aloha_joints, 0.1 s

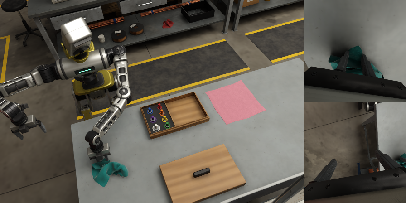R joints 112 71 -92 107 -77 105 -142, 390 -340 212, 0 0 -100, 0 100 0, 110. L joints 80 -5 -87 46 -108 79 -132, 572 -38 19, 18 -1 -98, 7 100 0, 34. Torso joints 365. Base. Camera 1214 143 1238, -61 13 -78, 30 95 -8
[1.394, -0.087, -1.516, 0.809, -1.882, 1.382, -2.301, 0.31, 1.951, 1.231, -1.613, 1.872, -1.352, 1.832, -2.473, 1.00, 0.365, 0.000, 0.000, 0.000]

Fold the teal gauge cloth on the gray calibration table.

[1.391, -0.086, -1.518, 0.808, -1.883, 1.378, -2.302, 0.31, 1.950, 1.231, -1.613, 1.871, -1.351, 1.832, -2.473, 1.00, 0.365, 0.000, 0.000, 0.000]
